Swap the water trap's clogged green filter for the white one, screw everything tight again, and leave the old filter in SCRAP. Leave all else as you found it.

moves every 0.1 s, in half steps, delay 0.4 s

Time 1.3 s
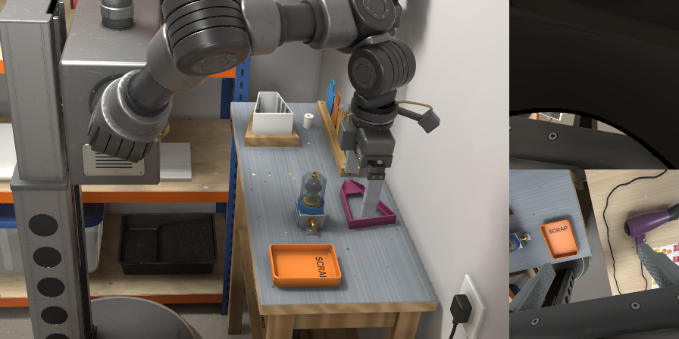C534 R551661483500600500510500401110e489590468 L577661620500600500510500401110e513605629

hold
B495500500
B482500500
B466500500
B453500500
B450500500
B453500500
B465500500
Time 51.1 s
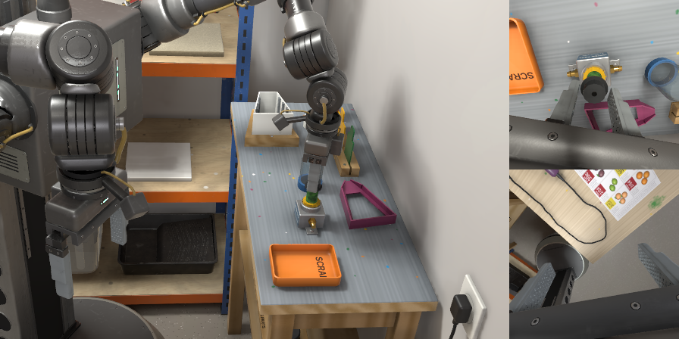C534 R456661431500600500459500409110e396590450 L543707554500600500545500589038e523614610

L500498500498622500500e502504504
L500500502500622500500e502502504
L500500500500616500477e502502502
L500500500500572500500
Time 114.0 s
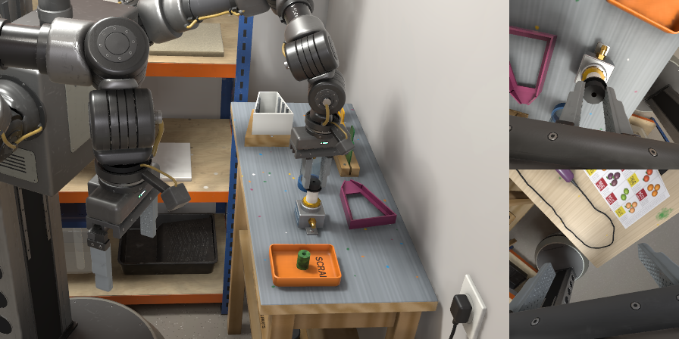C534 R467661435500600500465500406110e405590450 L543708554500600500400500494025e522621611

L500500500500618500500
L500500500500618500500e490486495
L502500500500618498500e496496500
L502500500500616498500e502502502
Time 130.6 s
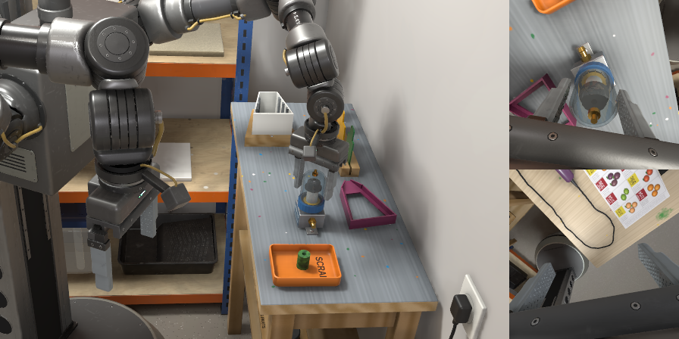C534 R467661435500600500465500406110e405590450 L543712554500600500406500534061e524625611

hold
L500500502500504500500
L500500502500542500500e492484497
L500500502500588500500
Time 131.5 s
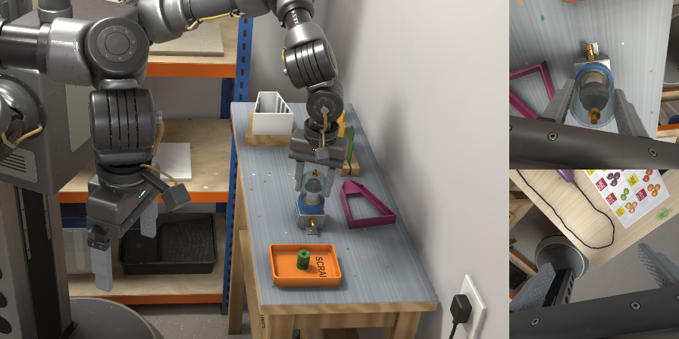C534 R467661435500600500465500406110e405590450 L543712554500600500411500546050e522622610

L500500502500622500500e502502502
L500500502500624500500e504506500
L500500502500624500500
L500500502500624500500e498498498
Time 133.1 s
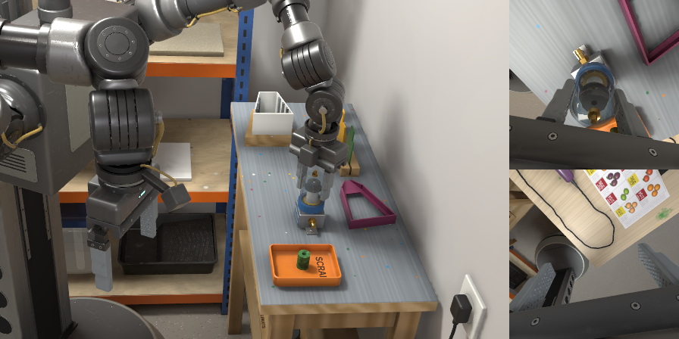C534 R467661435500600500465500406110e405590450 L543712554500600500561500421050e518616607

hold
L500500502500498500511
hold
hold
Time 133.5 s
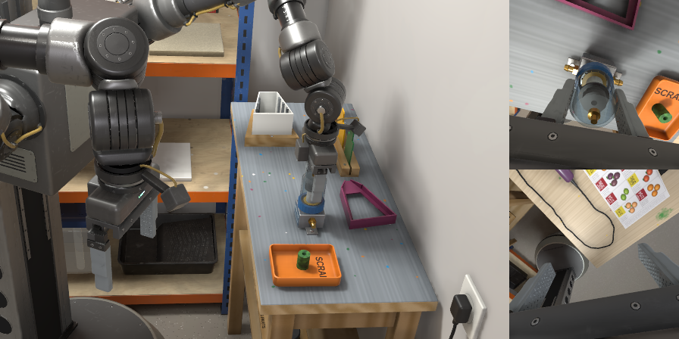C534 R467661435500600500465500406110e405590450 L543712554500600500516500401050e517614606

hold
L500498498500498500500
L500498498500460500500
L500500500500412500500
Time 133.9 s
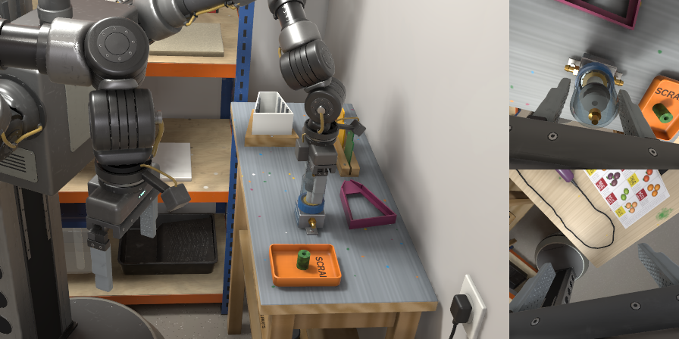C534 R467661435500600500465500406110e405590450 L543712555500600500517500401061e517614606

L500500502500384500500
L500500500500378500500
L500500500500376500500
L500502500500376500500
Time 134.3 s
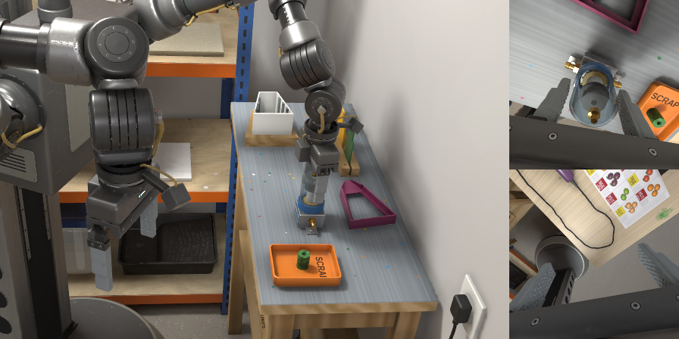C534 R467661435500600500465500406110e405590450 L543712554500600500545500411061e518615607

L500500500500376500500
L500500500500376500500
L500500502502376500500
L500500502502378500500e504510500
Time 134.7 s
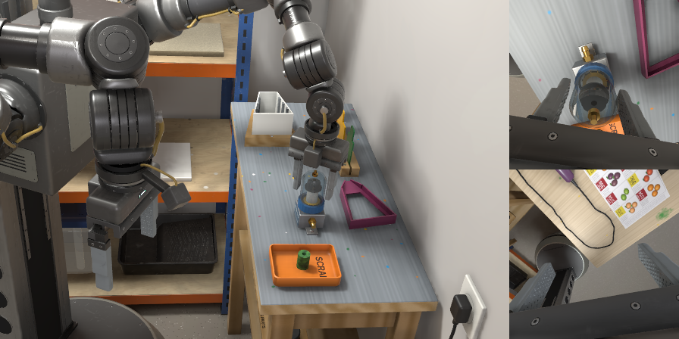C534 R467661435500600500465500406110e405590450 L543712554500600500598500479061e522621610

L500500500500376500500e500500500
L500498500500378498500e498496500
L498498500500376500500e498496498
L498500500500376500500e500500498
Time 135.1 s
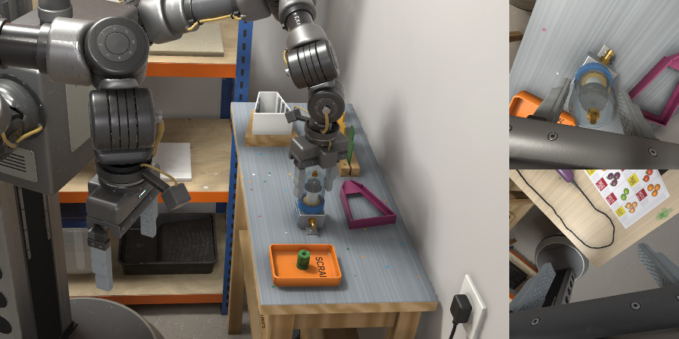C534 R467661435500600500465500406110e405590450 L543713554499600500577500563061e524626611

L500500500500376500500e500500498
L500500500500376500500e502504500
L500500500500374500500e498498500
L500500502500376500500e500500500
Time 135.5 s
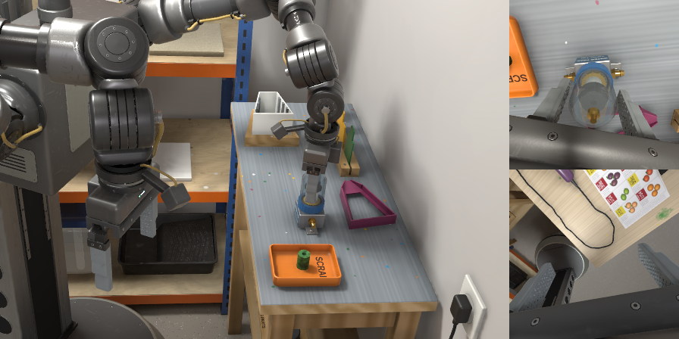C534 R467661435500600500465500406110e405590450 L543712554500600500500500600061e524625611

L500500502500378500500e500500498
L500500500500378500480e498496498
L500500500500414500500
L500498500500464500500
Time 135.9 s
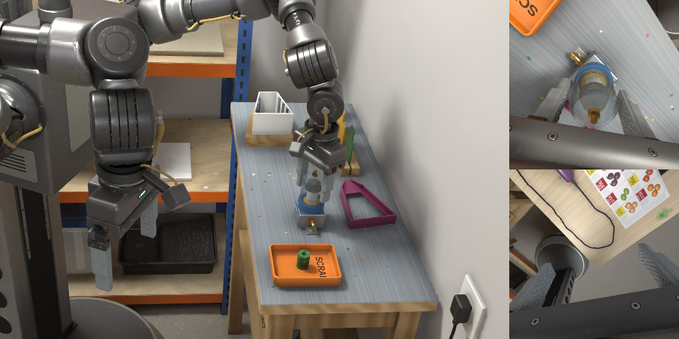C534 R467661435500600500465500406110e405590450 L543712554500600500416500554061e524625611

hold
hold
hold
L500500500500504500500
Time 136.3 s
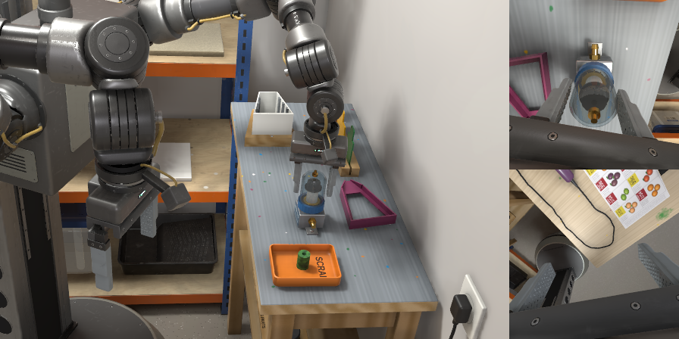C534 R467661435500600500465500406110e405590450 L543712554500600500400500507051e524625611

L500500500500540500500e492486495
L500500500500586500500
L500500500500616500500
L500500500500624500500
L500500500500624500500e483472488
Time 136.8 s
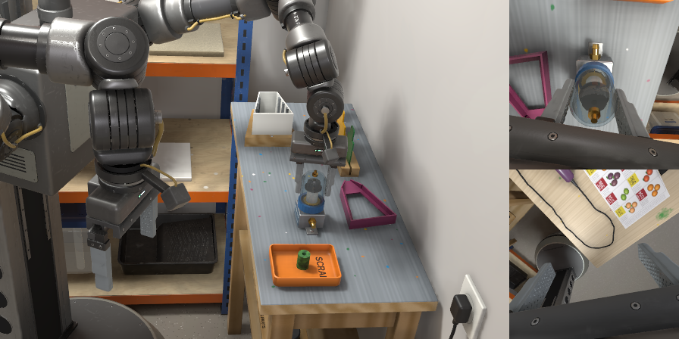C534 R467661435500600500465500406110e405590450 L543712554500600500402500517051e523624610

L500500500500624500500
L498500500500622500500e493488493
L498500502500624500500e502502500
L498500502500624500500e502504500
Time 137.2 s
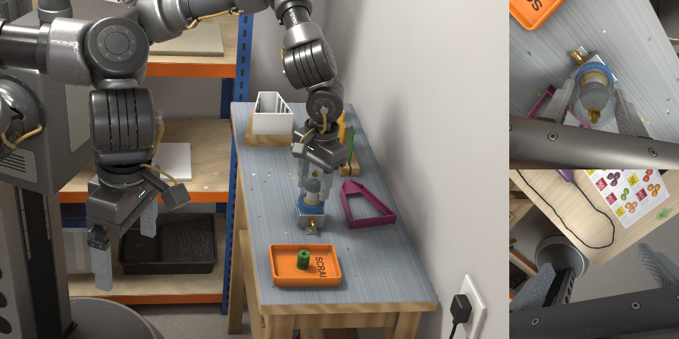C534 R467661435500600500465500406110e405590450 L543712554500600500449500586051e521619609

L500500502500622500500e500500498
L500500502500624500500e502502500
L500500502500624500500e500500500
L500500502500624500500e498498498
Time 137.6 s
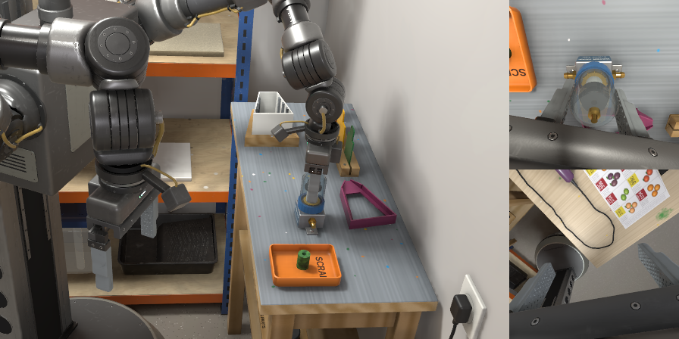C534 R467661435500600500465500406110e405590450 L543712554500600500535500594051e520618608

L500500502500622500500e500502500
L500500502500624500500e502504502
L500500502500622500500e500500500
L500500502500624500500e502500500
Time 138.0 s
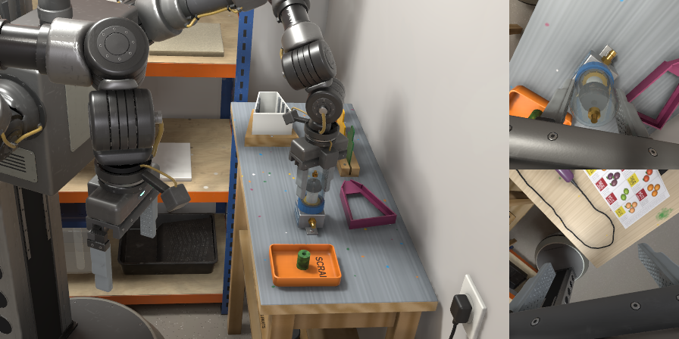C534 R467661435500600500465500406110e405590450 L543712554500600500595500531051e519617608

L500500502500624500500
L500500502500622500500
L502500502500620500500
L502500502500584500500
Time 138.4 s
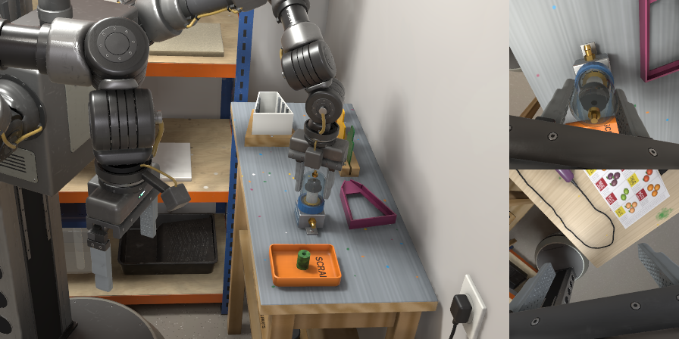C534 R467661435500600500465500406110e405590450 L543713554500600500583500445051e520618608

L502500502500538500500
hold
hold
L502500502500498500510
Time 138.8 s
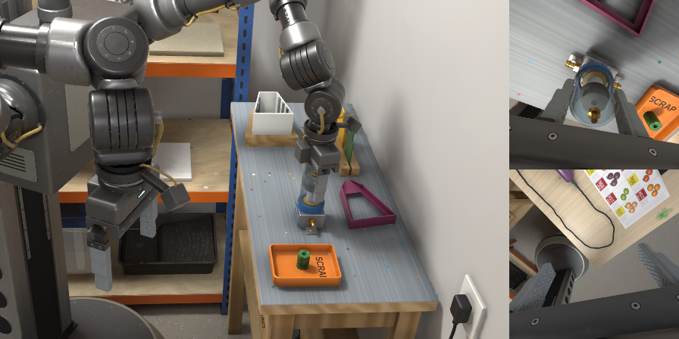C534 R467661435500600500465500406110e405590450 L543713554500600500520500402051e517614606

hold
hold
L500500500
L498500498500498500500
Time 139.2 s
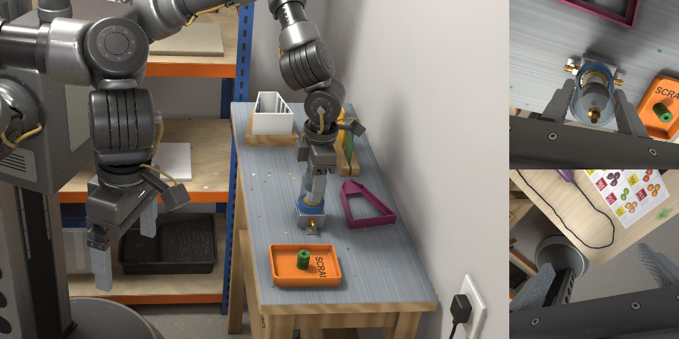C534 R467661435500600500465500406110e405590450 L543713554500600500516500401051e517614606

L498500498500460500500
L500498500500412500500
L502500502500384500500
L500502502500378500500
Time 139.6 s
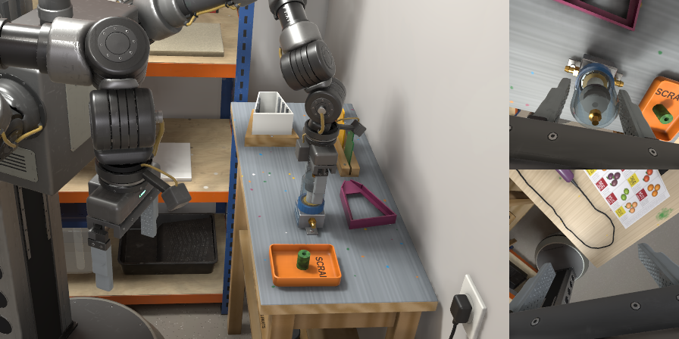C534 R467661435500600500465500406110e405590450 L543713554500600500517500402061e517614606

L500500500500376500500
L498500500500376500500
L500500500500378500500
L500500500500376500500
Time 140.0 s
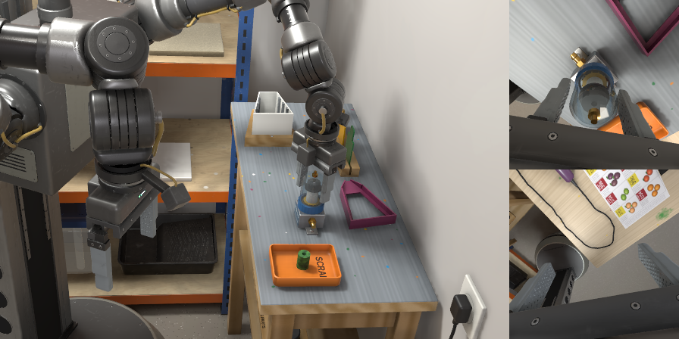C534 R467661435500600500465500406110e405590450 L543713554500600500579500438061e520619609

L500500500500376500500
L500500500500376500500e502506500
L500500500502378500500e498500498
L498498500502378500500e496496498
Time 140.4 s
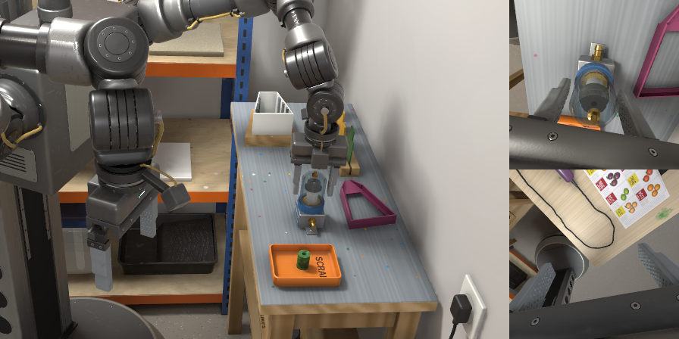C534 R467661435500600500465500406110e405590450 L543713554500600500597500523061e524625611

L498500500500378500500e498496498
L500500502500376500500e500498500
L500500500500376500500e500500500
L500500500500376500500e502504500
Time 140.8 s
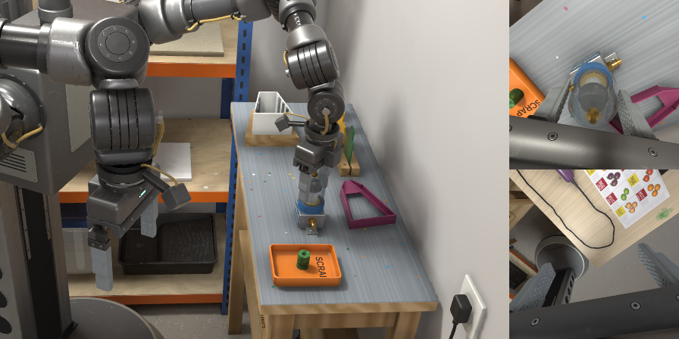C534 R467661435500600500465500406110e405590450 L543713554500600500543500590061e524626611

L500498500500374500500e500498500
L500500500500376500500e500498500
L500500502500376500500e500500498
L500500500500380500480e498498498
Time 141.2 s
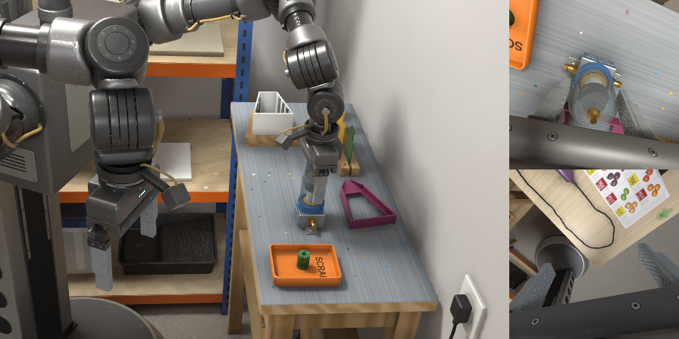C534 R467661435500600500465500406110e405590450 L543713554500600500457500590061e524626611

L500500500500416500500
L500500500500462500500
L500500502
L500500502500504500500
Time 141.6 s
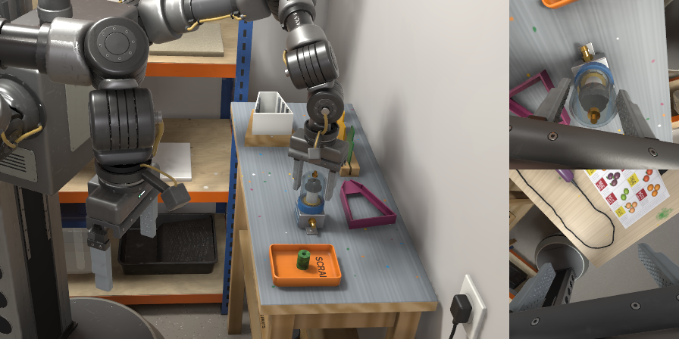C534 R467661435500600500465500406110e405590450 L543713554500600500403500523061e524625611

L500500500500538500500e492486495
L500500500500582500500
L500500500500608500500
L500500500500614500500
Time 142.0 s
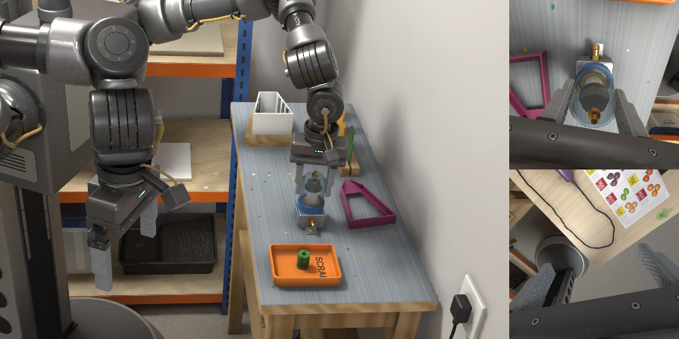C534 R467661435500600500465500406110e405590450 L543713554500600500400500508051e524626611

L500500500500616500500e485472490
L500500502500616500500
L500500502500616500500e490486495
L500500502500616500500e500500500
